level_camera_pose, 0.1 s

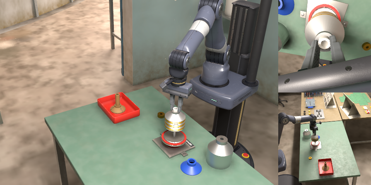R 157 791 1185, 0 100 0, -87 0 50, 22. Camera 990, 0 52 86, 100 0 0
R539698546500600500413500550022

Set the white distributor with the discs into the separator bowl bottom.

R539706546500600500413500550000
